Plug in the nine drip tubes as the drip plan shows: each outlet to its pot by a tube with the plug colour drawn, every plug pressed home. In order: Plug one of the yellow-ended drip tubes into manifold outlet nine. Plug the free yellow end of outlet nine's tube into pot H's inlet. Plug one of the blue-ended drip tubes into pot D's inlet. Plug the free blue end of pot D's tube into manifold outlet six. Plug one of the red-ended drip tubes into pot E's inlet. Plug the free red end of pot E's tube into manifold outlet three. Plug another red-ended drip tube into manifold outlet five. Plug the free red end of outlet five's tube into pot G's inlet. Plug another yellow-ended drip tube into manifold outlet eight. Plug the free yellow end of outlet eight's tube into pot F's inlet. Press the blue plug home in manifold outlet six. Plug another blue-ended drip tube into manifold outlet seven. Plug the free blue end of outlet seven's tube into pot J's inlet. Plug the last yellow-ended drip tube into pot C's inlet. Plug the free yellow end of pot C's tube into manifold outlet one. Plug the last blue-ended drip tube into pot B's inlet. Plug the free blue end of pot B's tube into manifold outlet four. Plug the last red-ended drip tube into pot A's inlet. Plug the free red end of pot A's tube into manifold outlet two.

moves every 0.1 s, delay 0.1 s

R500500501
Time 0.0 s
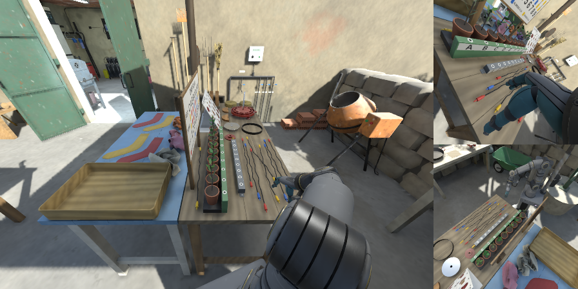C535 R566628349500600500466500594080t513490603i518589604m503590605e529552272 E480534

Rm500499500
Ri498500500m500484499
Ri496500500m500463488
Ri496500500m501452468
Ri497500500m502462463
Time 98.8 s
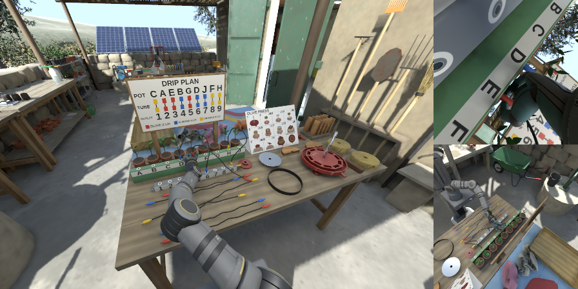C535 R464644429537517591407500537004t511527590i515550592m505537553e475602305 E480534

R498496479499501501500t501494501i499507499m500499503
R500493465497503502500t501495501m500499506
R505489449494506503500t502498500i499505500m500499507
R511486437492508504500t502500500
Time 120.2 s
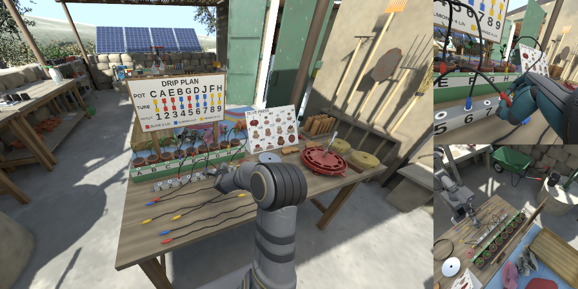C535 R498644396462574555555470578002t515528590i515548591m505537553e529562300 E480534

R442497488511509530500t501508496i502493496m500501499
R444499491512509529500t501507497
R449502496512510529500t501506497i501494497
R460508507511511526500i500494497
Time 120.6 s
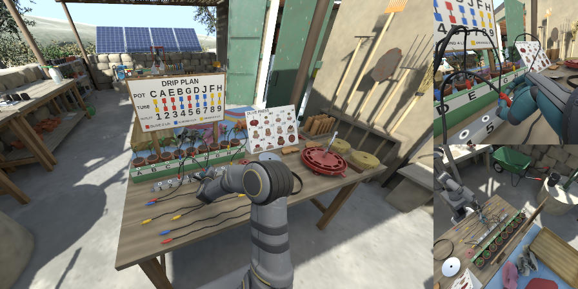C535 R480642393449553568571481568002t515528590i517548591m505538552e526566307 E480534

R473515519510513524500
R485521530509514520500
R494525535509514517500
R498522532507512513500t501508496i501493496
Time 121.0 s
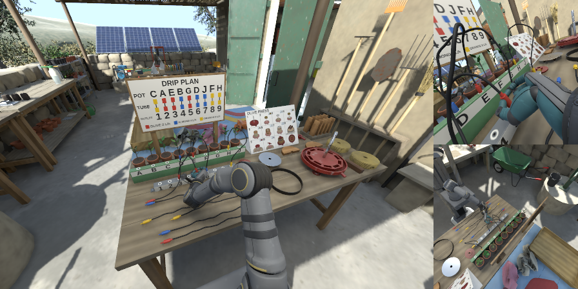C535 R471646399448531580583494556003t515528590i516548591m505538552e521577318 E480534

R501518524506509509500t501510495i501491495
R501510515503506506500t502511494i502490494
R501505507502503503500t501507497i501494497
Rt501506498
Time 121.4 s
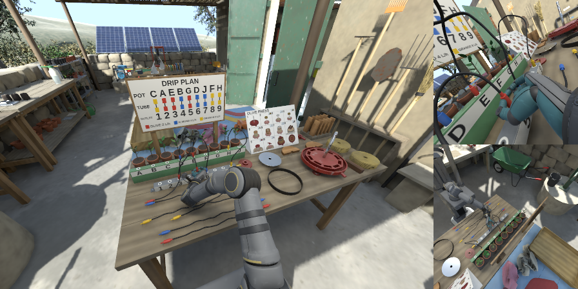C535 R471651406454522586588500548002t515528589i516548591m505538552e518588325 E480534

hold
hold
hold
hold
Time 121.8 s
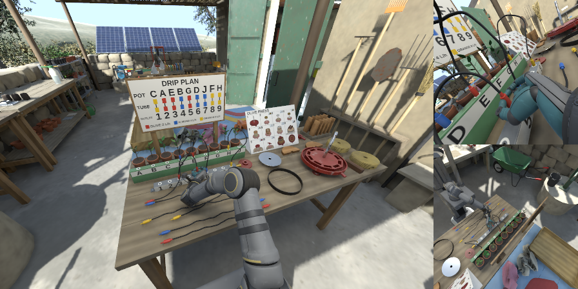C535 R471651407454521586588500547003t515528590i515548591m505538552e517589326 E480534

hold
hold
hold
hold
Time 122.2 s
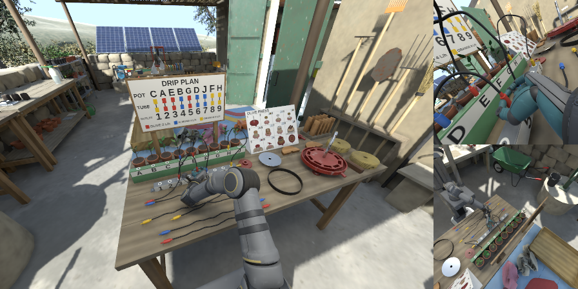C535 R471651407454521586588500547003t515528590i515548591m505538552e517589326 E480534

hold
R501501500
R501503500502500502500
R501506500504500503500
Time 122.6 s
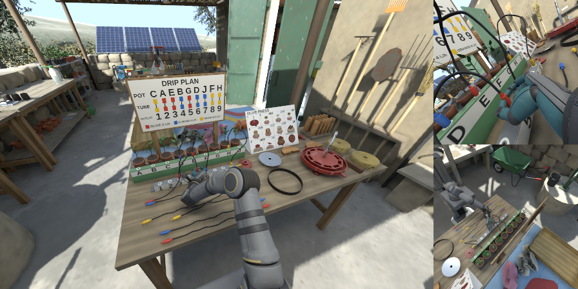C535 R471652407454521586588500547003t515528590i515548591m505538552e517589326 E480534

R501507500
R501507500
R501507500501500501500
R501507500
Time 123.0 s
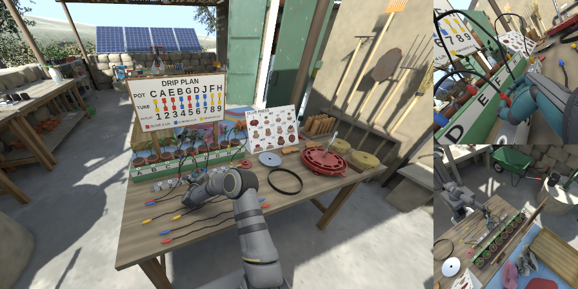C535 R471654407453517587588501547003t515528590i515548591m505538552e517592327 E480534

R500507500
R500506500
R500505500
Rt501508496i502493497
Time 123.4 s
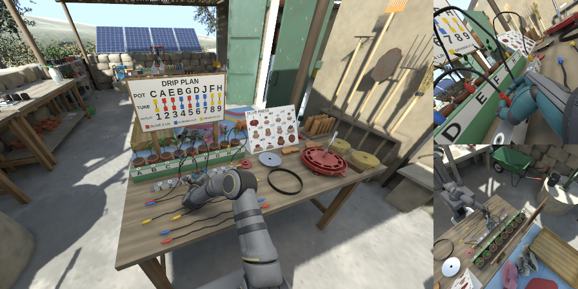C535 R471655407453516587588501547003t515528590i515548591m505538552e516593327 E480534

Rt501510495i502491496
Rt501512494i502490494
Rt501513493i501488493
Rt501514492i501487492
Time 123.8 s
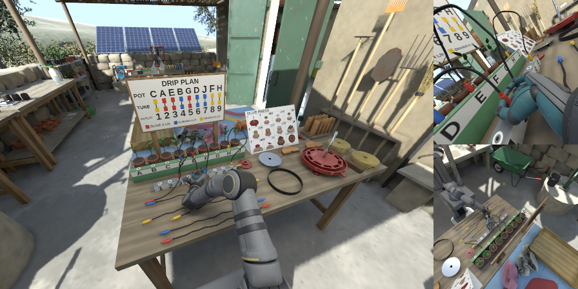C535 R471656407453516587588501547002t516528590i517548591m505538552e516594327 E480534

R501501501t501515492
R501502501
R500504500i502487492
R500506500
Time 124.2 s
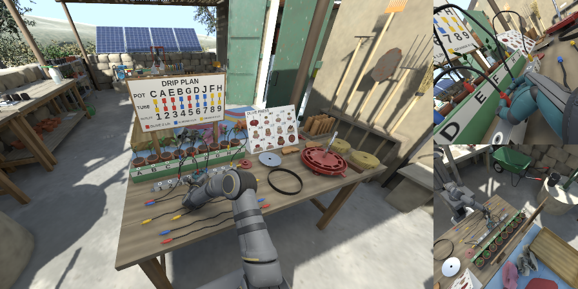C535 R471656407453516587588501547002t516529589i516548591m505538552e516594328 E480534

R500508500
R500510500
R500511500
R500512500
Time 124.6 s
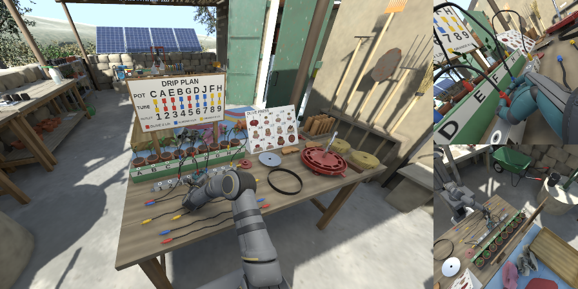C535 R471657407453516587588501547002t516529589i516548591m505538552e516595328 E480534

R500511500
hold
hold
hold
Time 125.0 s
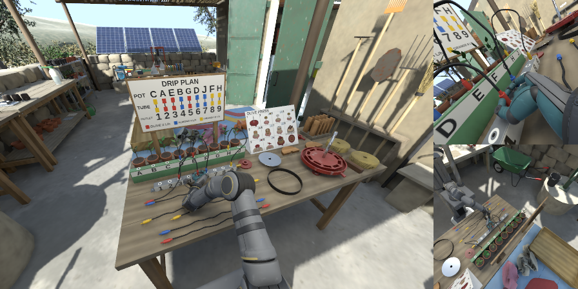C535 R471658407453516587588500547002t517529589i516548591m505538552e515596329 E480534

hold
R501507500t499512494i502488493
R501505500t500505498i501495498
R501504500t500499500i501500500
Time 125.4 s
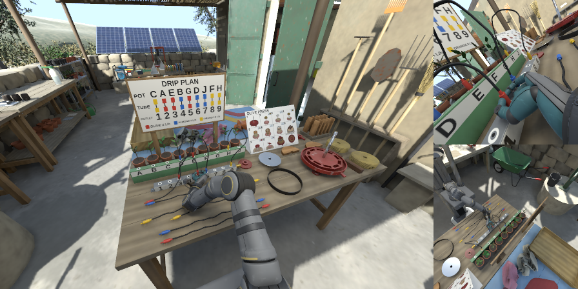C535 R471658407453516587588500547002t518529589i516548591m505538552e515596329 E480534

R501502500i501501500
R502501497t499498500i500502500
R504499492500499500500t499498500i499502500
R505494483499495499500t499496501i499505500m500500501
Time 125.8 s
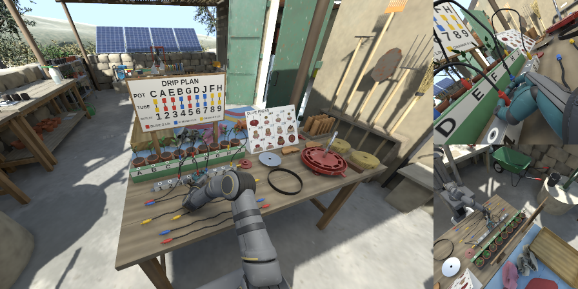C535 R471658407453517587588500547005t518526590i517550591m505538552e516595328 E480534

R505485473498489497500t498495501i499506500m500500502
R501473465497480493500t498497500i499505500m500499506e523455479
R496465460496472490500t498499500m500498507
R489466458494466488500t498500500i499501500m500499506
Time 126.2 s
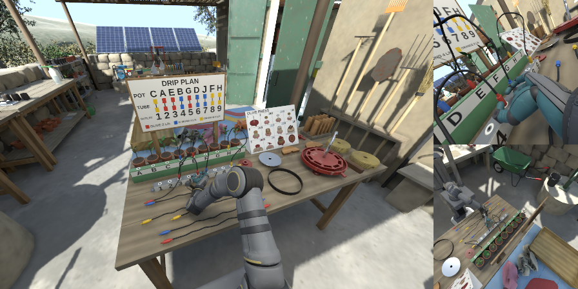C535 R472654398443521580581498558012t516522590i515556591m505538556e519588325 E480534

R483471458493464487500m500500505
R477478460491463485500m500500503
R473483462491463483500
R471486464492464480500
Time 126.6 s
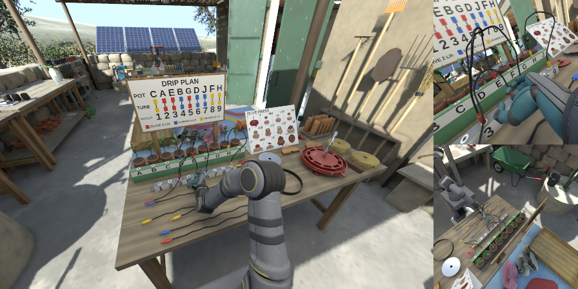C535 R465645385422535552553494584011t515522590i515557591m505537562e526572313 E480534

R470488465493465478500
R470490468494467475500
R468494472496469472500
R465500480497471470500
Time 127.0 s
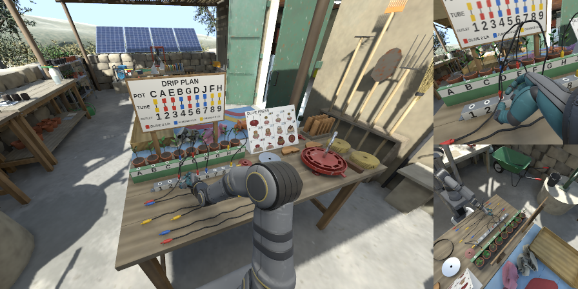C535 R456642373420556519518493598011t514522590i515557591m505536562e527563302 E480534

R461507487497473469500
R458514492498475467500
R456518494499477466500
R455521495502479466500
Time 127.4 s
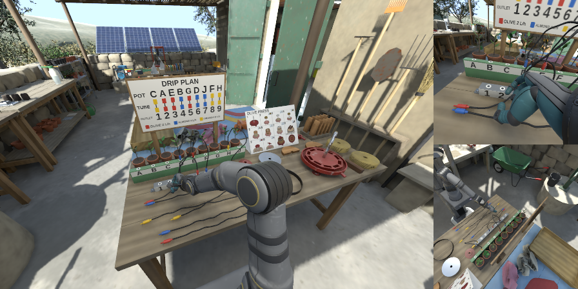C535 R444646368441581496487495599011t514522590i515557591m505536562e522562300 E480534

R456523495505482468500
R461528496506484474500
R467531496506487480500
R476529497504490487500
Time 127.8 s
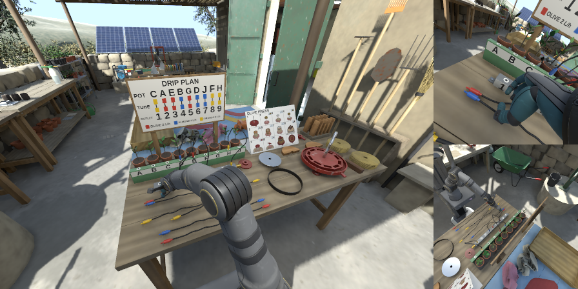C535 R432654366471595490466499594011t514522590i515557591m505536562e504566299 E480534

R484524498503493492500
R491515499
R496508499501498498500
hold
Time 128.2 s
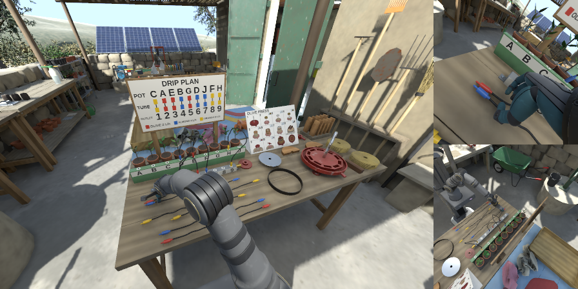C535 R427662366481598492459500591011t514522590i515557591m505536562e495572300 E480534

R500501500
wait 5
R501499501
hold
hold
R501499500
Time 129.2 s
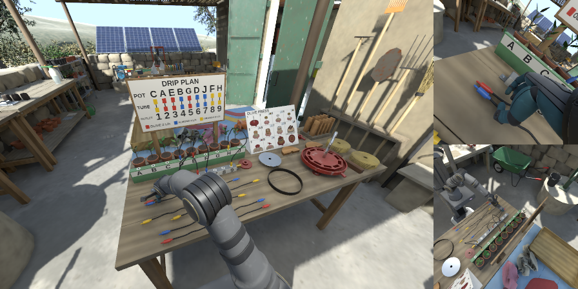C535 R427662366482598492459500591011t514522590i515557591m505536562e494572300 E480534

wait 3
R496504498
R491509496499500500500
R487514494
R486516494499500501500
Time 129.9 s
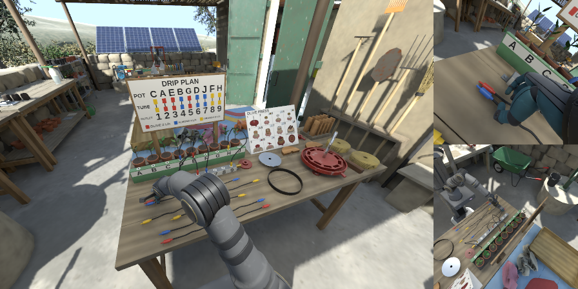C535 R425664365482598491459500591011t514522590i515557591m505536562e493573300 E480534

R489514495
R491511496
R489507495
R485503495
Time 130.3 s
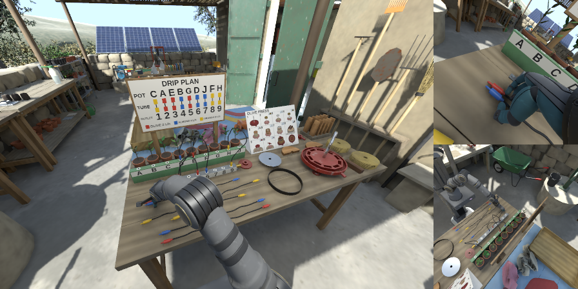C535 R422668363481598491458501591011t514522590i515557591m505536562e489576300 E480534

R479501493
R476500491
R474498490
R476496491
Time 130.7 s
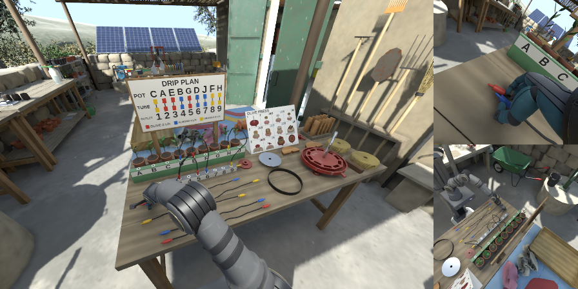C535 R415668361481598491459501591011t514522590i515557591m505536562e486578299 E480534

R483490496
R491484503
R497482511
R501483515
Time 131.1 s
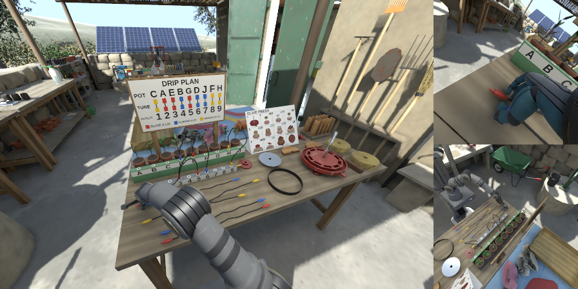C535 R410666360481598491459501591011t514522590i515557591m505536562e483580297 E480534

R502488513
hold
hold
hold
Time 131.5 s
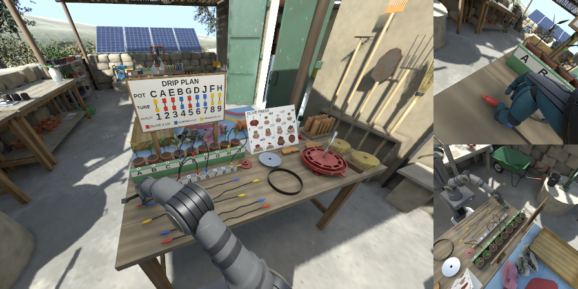C535 R410662363481598491459501591011t514522590i515557591m505536562e484580299 E480534

R501499501
hold
hold
hold
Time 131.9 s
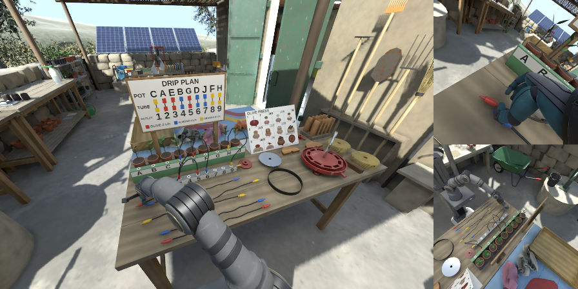C535 R410662364481598491459501591011t514522590i515557591m505536562e485580299 E480534

hold
hold
hold
hold
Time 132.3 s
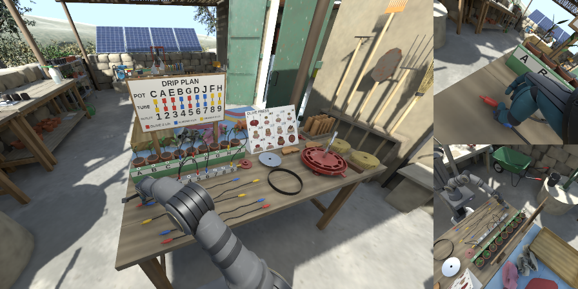C535 R410662364481598491459501591011t514522590i515557591m505536562e485580299 E480534

hold
R498505499500497500500
R496511497501495500500
R495518497501494500500
